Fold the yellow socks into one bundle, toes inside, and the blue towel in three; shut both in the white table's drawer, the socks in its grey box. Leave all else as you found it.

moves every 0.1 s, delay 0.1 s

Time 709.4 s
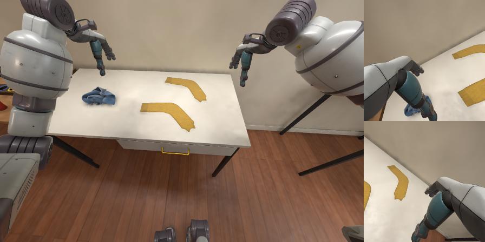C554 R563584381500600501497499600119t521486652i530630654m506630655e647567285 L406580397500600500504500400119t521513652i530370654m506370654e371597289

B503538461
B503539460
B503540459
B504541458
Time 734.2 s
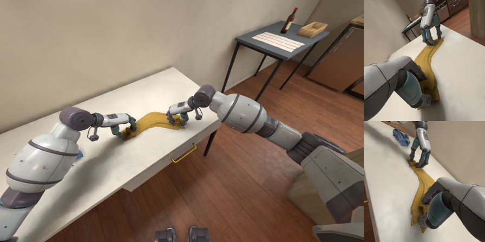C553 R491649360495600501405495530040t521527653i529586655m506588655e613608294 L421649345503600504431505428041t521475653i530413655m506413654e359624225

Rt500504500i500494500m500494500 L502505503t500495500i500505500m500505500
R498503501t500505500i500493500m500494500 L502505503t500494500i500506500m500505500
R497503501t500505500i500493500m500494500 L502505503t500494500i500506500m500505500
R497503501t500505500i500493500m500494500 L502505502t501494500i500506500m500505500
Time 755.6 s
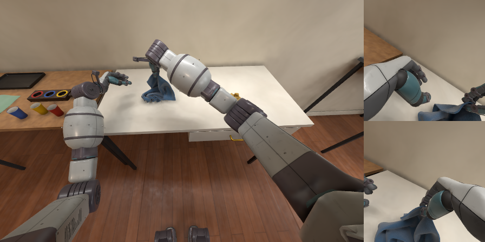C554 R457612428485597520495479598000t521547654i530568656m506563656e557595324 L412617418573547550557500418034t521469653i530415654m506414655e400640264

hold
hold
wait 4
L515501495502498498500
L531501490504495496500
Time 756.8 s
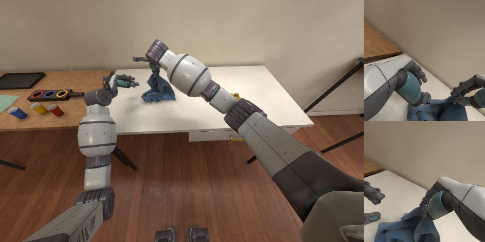C554 R457612428485597520495479598000t521547654i530568656m506563656e556595324 L426617413571539559564500423034t521469653i530415654m506414655e414648257

L530503500e503504492
L523503511502499498500e496497505
L518501517e497494513
L516502517e496494514
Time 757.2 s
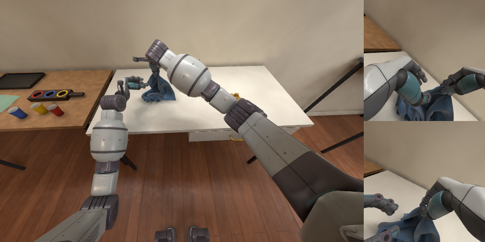C554 R457611428485597520495479598000t521547654i530568656m506563656e557595324 L439618413569532564568501427034t521469653i530415654m506414655e417650254

L515500516e494493515
L512501514e497494514
L508500509
hold
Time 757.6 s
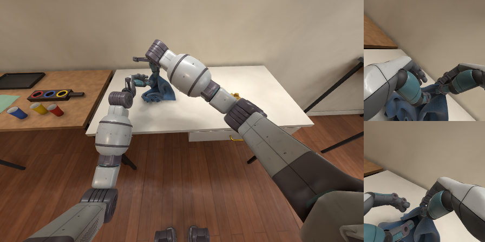C554 R457612428485597520495479598000t521547654i530568656m506563656e557595324 L445618420570532564568500426034t521469653i530415654m506414655e416647259

hold
hold
hold
hold
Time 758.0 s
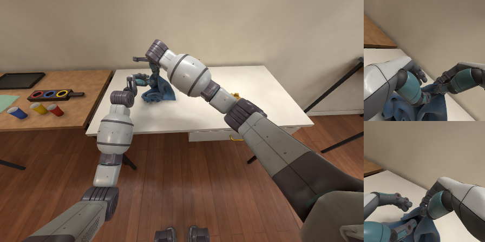C554 R457612428485597520495479598000t521547654i530568656m506563656e557595324 L446618420570532564568500426034t521469653i530415654m506414655e416647260

L501499500
L501499499
hold
hold
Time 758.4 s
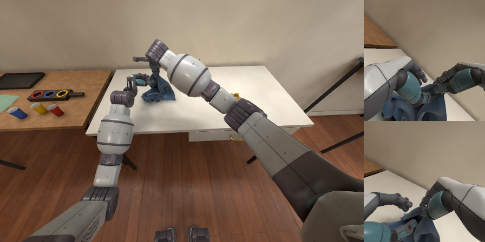C554 R457612428485597520495479598000t521547654i530568656m506563656e557595324 L446618420570532564568500426034t521469653i530415654m506414655e417647260

hold
Lt500495500i500503500m500504500
Lt500493500i500504500m500505500
Li500504500m500505500
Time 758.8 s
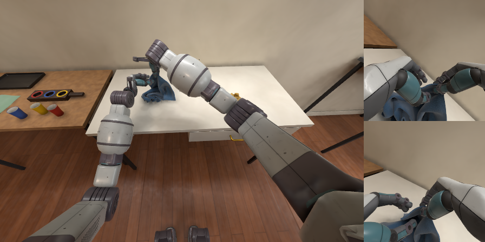C554 R457612428485597520495479598000t521547654i530568656m506563656e557595324 L446618420570532564568500426030t521467653i530417654m506417655e417647260

Lt500495500i500504500m500505500
Lt500496500i500504500m500505500
Lt500496500i500505500m500505500
Lt500496500i500505500m500505500
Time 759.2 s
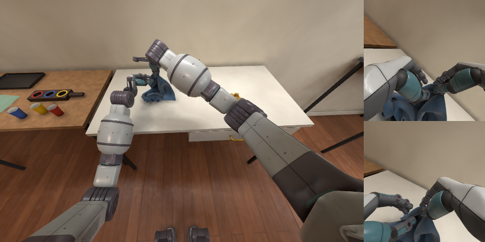C554 R457612428485597520495479598000t521547654i530568656m506563656e557595324 L446618420570532564568500426017t522460653i530422654m506423655e417647260

Lt500496500i500505500m500505500
Lt500496500i500505500m500505500
Lt500495500i500505500m500505500
Lt500495500i500505500m500506500
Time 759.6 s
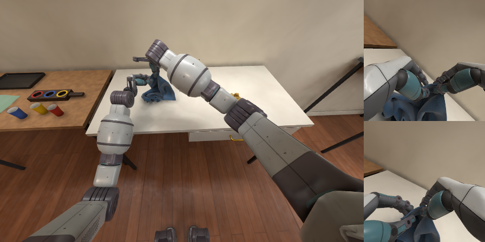C554 R457612428485597520495479598000t521547654i530568656m506563656e557595324 L446618420570532564568500426006t522455653i530428655m506429655e417647260

Lt500495500i500505500m500506500
Lt500495500i500506500m500506500
Lt499494499i500507499m500506499
Lt500497499i500508499
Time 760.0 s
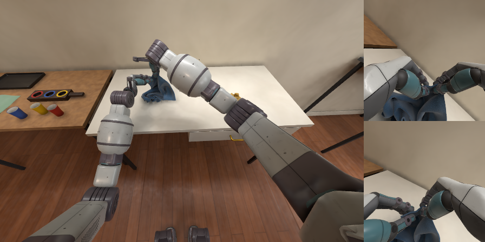C554 R457612428485597520495479598000t521547654i530568656m506563656e557595324 L446618420570532564568500426000t522454655i530432656m506435656e417647260

Lt500487496i500508497m500505497
Lt502473490i499517493m501509495
Lt504460483i498524488m501513493
Lt505458480i498527487m501514492
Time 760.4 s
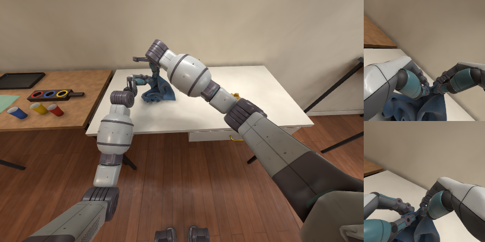C554 R457612428485597520495479598000t521547654i530568656m506563656e557595324 L446618420570532564568500426000t522453654i530433656m506436655e417647260

hold
Lt504460481m504512493
hold
hold
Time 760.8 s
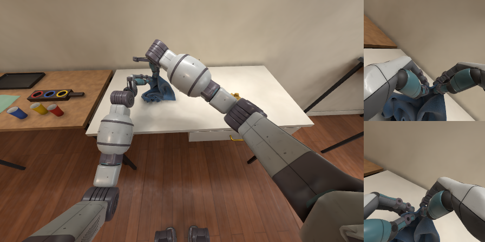C554 R457612428485597520495479598000t522547654i530568656m506563656e557595324 L446618420570532564568500426000t522451654i531434655m506438654e417647260

hold
hold
R504496497498503507500 L501490499497505506500
R508492495497505514500 L503480498495510512500
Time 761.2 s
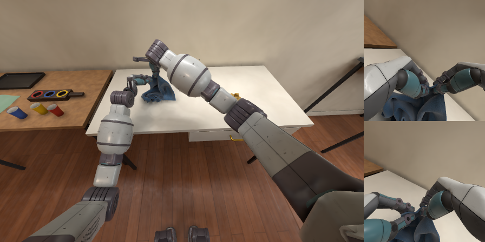C554 R457611428484597520496479598000t522547654i530568656m506563656e557595324 L446618420570533564567500426000t522451654i531434655m508438654e417647260

R511491494497506517500 L503473497494512514500
R511492493496506518500 L505477496493513514500
R511493492496506518500 L506477497493513514500
R511493493496506518500e514518486 L507477499494513514500
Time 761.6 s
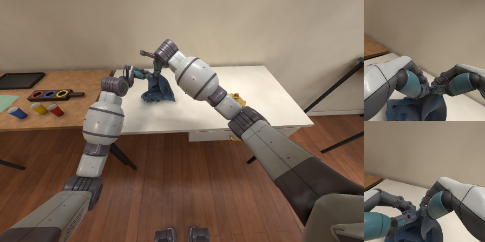C554 R460607425462591518509485598000t521547654i530568656m506563656e562602320 L448609418571552548553506416000t522451654i531434655m508438654e401638268

R510496493497506517500e513518485 L508478499494513514500
R510496493497506517500 L509479499493513515500
R509499492497506516500 L510482499493512515500
R510500493497505515500 L511483499494512514500
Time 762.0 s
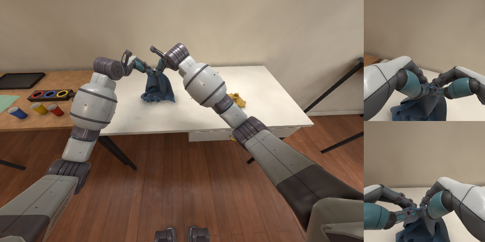C554 R464605421442580518520492598000t521547654i530568656m506563656e567610314 L451602417565569531536507407000t522451654i531434655m508438654e391625279

R509501493497504513500 L511485500494513514500
R509502493498503510500 L513486500494513514500
R507503493499502506500 L514489501494512513500
R507504493499501503500 L515492501494512513500
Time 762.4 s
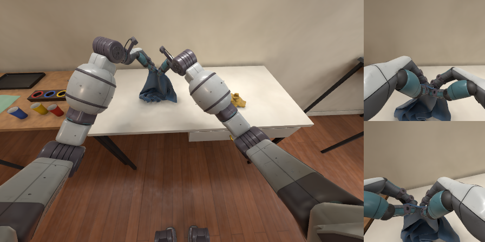C554 R467605418431569519526499596000t521547654i530568655m506563656e569618307 L456597416553583514518505402000t522451654i531434655m508438654e387613291

R505503493 L513493500495510511500
R505504495 L510494499496507509500
R503503496t500504499i499499499m500500499 L506495499497504505500
R502502497t500500499i499502499m500505499 L504494499499502502500
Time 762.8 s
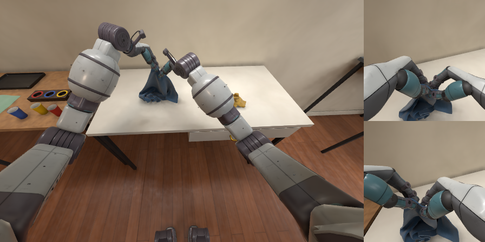C554 R469606416429568519527500596000t521547654i530568655m506563656e571621304 L460595416541591503506500400000t522450654i531434655m508437654e389604300

R502503498t500497499i500504499m500508499 L501492498
R503504498t500496499m500508499 L498488497500501500500
R503503497t500496499i500503500 L493480497499500502500
R504503496t500498500m500502500 L490473496499500505500
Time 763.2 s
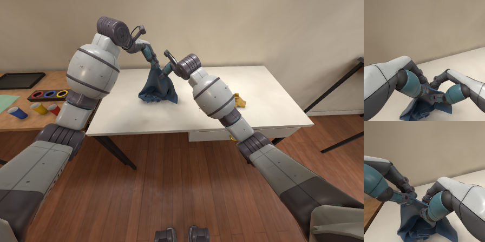C554 R470607415430568519527500596005t522545653i530571654m506571655e573621303 L461592415540592502504500400000t522450654i531434655m508437654e389601302

R504502496 L487465497500500508500
R504502496e507501498 L485463497500500511500
R503502496 L484460497499500513500
R503503496 L485460497499500513500
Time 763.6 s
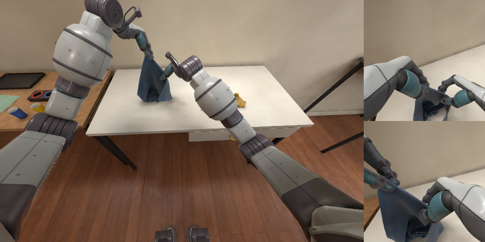C554 R472608413430569519527500596009t521543653i530573655m506573654e575622301 L454577413528596501505500400000t522450654i531434655m508437654e387592307

R504502497 L485459497499501513500
R504502497 L484461497499501514500
R504502496 L484460497499500514500
R503502496 L486463497499500513500e498462511
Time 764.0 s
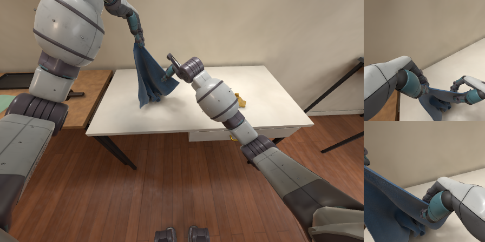C554 R473609411430569519527500596009t521543653i530573655m506573654e577623300 L447560412509600500504500400000t522450654i531434655m508437654e386577313

R502501498 L491476498499500508500
L496490499
hold
hold
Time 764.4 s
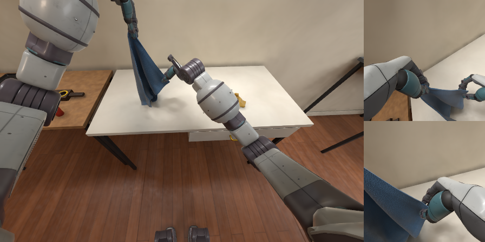C554 R474609411430569519527500596009t521543653i530573655m506573654e577623299 L443552411500600499504499400000t522450654i531434655m508437654e385567316

hold
hold
R501500499 L501499500
R501499499
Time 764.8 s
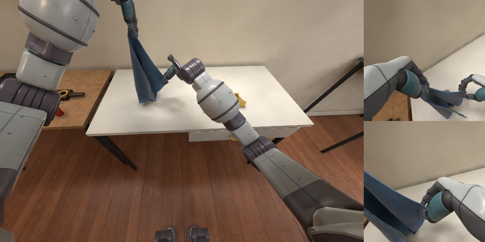C554 R474609411430569519527500596009t521543653i530573655m506573654e577623299 L443552411500600499504499400000t522450654i531434655m508437655e385567316

hold
hold
hold
hold
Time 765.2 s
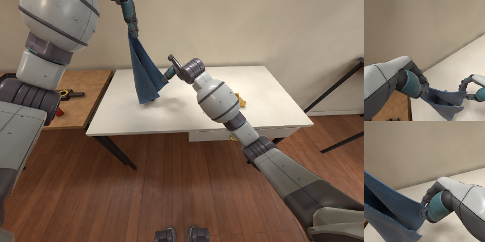C554 R474609410430569519527500596009t521543653i530573655m506573654e578623299 L443552412500600499504499400000t522450654i531434655m508437655e385567316

R500500499
hold
hold
hold
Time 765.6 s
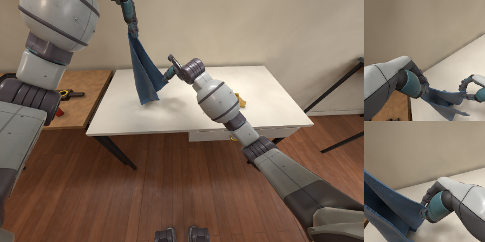C554 R474609410430569519527500596009t521543653i530573655m506573654e578624299 L443552412500600499504499400000t522450654i531434655m508437655e385567316

hold
hold
hold
hold
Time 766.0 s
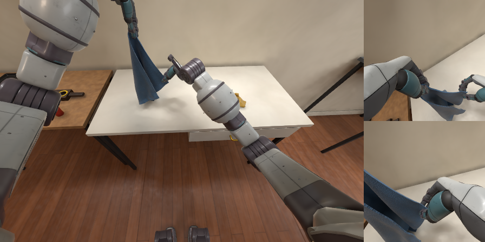C554 R474609410430569519527500596009t521543653i530573655m506573654e578624299 L443552412500600499504499400000t522450654i531434655m508437655e385567316

hold
hold
hold
hold
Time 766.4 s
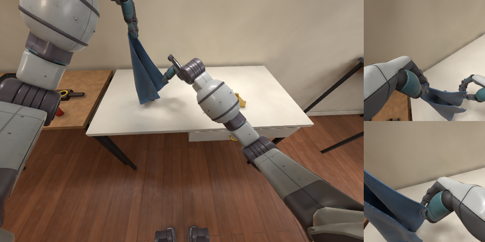C554 R474609410430569519527500596009t521543653i530573655m506573654e578623299 L443552412500600499504499400000t522450654i531434655m508437655e385567316

hold
hold
hold
hold
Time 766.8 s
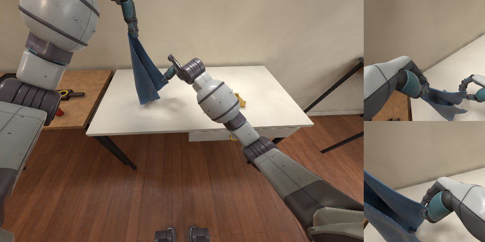C554 R474609410430569519527500596009t521543653i530573655m506573654e578624299 L443552412500600499504499400000t522450654i531434655m508437655e385567316

hold
hold
hold
hold
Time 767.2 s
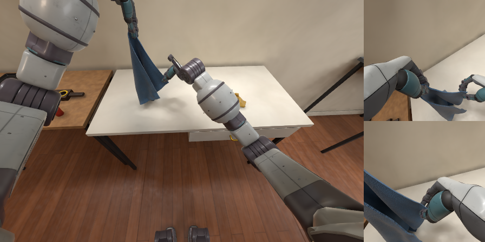C554 R474609410430569519527500596009t521543653i530573655m506573654e578624299 L443552412500600499504499400000t522450654i531434655m508437655e385567316

hold
hold
hold
Rt500504500i500497500m500497500
Rt500506500i500495500m500495500
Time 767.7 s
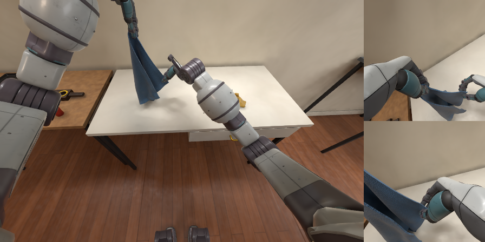C554 R474609410430569519527500596009t521543653i530573655m506573654e578623299 L443552412500600499504499400000t522450654i531434655m508437655e385567316

Rt500506500i500495500m500495500
Rt500505500i500495500m500495500
Rt500506500i500494500m500495500
Rt500508499i500493499m500495500
